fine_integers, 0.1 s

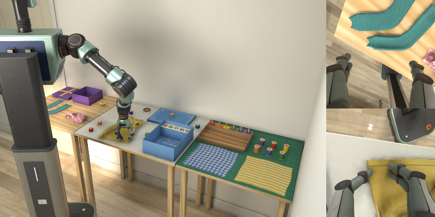R 159 -438 820, 0 0 -100, 32 95 0, 34, tips 0 -26 146, 12 25 147, -12 25 147. L 544 237 946, 0 0 -100, 0 -100 0, 126, tips 0 75 145, 12 -74 147, -12 -74 147. Base. Camera -1449 -622 1819, 90 -3 -44, -3 -100 0
15874,-43799,82032,-5163,-30944,-30,3422,0,-2618,14566,1151,2509,14662,-1152,2518,14671,54435,23713,94618,-31396,0,35,12610,0,7514,14544,1152,-7408,14653,-1152,-7408,14653,0,0,0

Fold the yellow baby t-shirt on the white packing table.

15907,-43742,81706,-5164,-30950,-27,3434,0,-2627,14564,1152,2435,14659,-1151,2526,14665,54415,23725,94622,-31406,0,33,12610,0,7516,14543,1152,-7410,14652,-1151,-7410,14652,0,-6,3
